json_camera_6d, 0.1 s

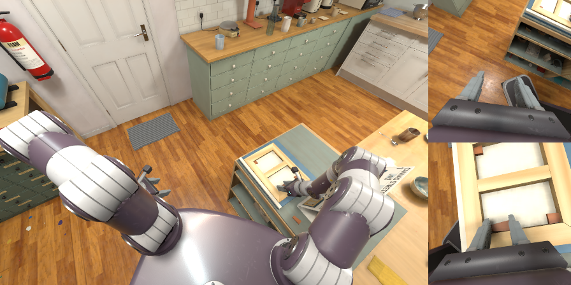R 372 235 921, -26 17 95, 85 -42 31, 39. L -230 195 746, 39 14 91, 73 56 -40, 66. Base. Camera 930, 0 -59 -81
{"right": {"position": [0.372, 0.235, 0.921], "rotation": [-0.451, -0.892, 0.035, 0.854, -0.419, 0.310], "gripper": 0.039}, "left": {"position": [-0.230, 0.195, 0.746], "rotation": [0.563, -0.819, -0.113, 0.729, 0.556, -0.398], "gripper": 0.066}, "base": [0.000, 0.000, 0.000]}

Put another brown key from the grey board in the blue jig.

{"right": {"position": [0.373, 0.236, 0.922], "rotation": [-0.452, -0.891, 0.035, 0.853, -0.420, 0.308], "gripper": 0.029}, "left": {"position": [-0.230, 0.195, 0.746], "rotation": [0.563, -0.819, -0.113, 0.729, 0.556, -0.398], "gripper": 0.066}, "base": [0.000, 0.000, 0.000]}
